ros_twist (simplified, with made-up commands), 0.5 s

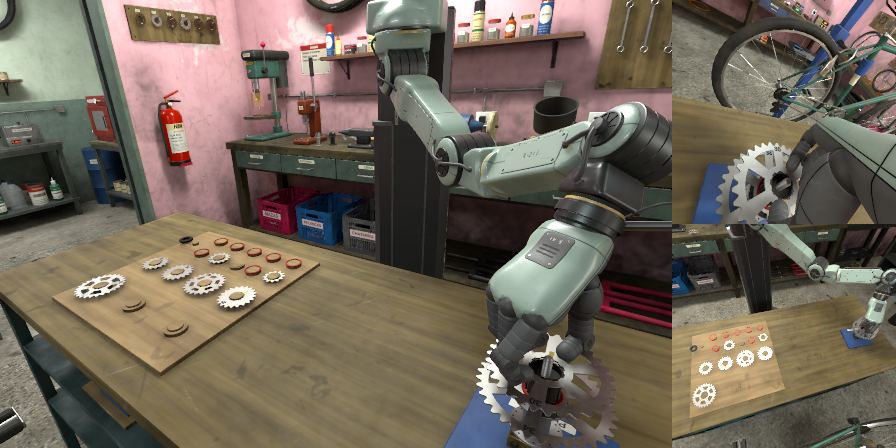R 770 311 133, -3 7 -100, 68 -73 -7, 25, tips 22 26 129, 22 86 131, 8 52 83, -13 50 74. Base. Camera 1150 226 450, -86 -36 -37, -36 93 -5

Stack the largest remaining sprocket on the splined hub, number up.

twist: {linear: {x: 0.000, y: 0.001, z: -0.005}, angular: {x: -0.13, y: -0.10, z: -0.01}}
gripper: {position: 0.010}
thumb: {thumb_x: 0.000, thumb_y: 0.000, thumb_z: 0.000}
index: {index_x: 0.000, index_y: 0.000, index_z: 0.000}
middle: {middle_x: 0.000, middle_y: 0.000, middle_z: 0.000}
ring: {ring_x: 0.000, ring_y: 0.000, ring_z: 0.000}
cmd_vel: {linear: {x: 0.000, y: 0.000}, angular: {z: 0.000}}
